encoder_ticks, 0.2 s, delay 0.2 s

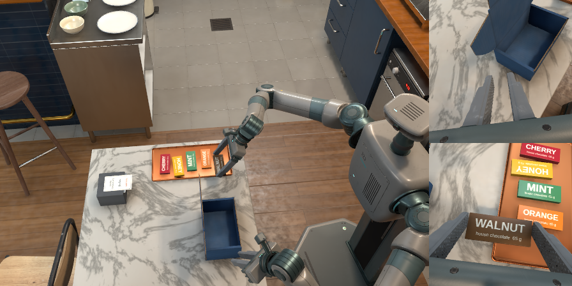R joints 62 54 -51 126 -125 100 64, 618 -317 90, 52 -6 -85, -12 -99 0, 109. L joints 67 40 -37 106 -98 91 -2, 668 171 203, 35 -53 -77, -83 -55 0, 24. Torso joints 614. Base. Camera 870 715 1439, -15 -64 -75, -97 23 -1
2749,2663,1473,3482,624,3184,2773,109,2810,2503,1632,3255,932,3079,2028,24,614,0,0,2048

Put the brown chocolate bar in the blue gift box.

2913,2492,1315,3408,631,3236,2906,106,2809,2504,1633,3256,932,3078,2028,24,614,0,0,2048
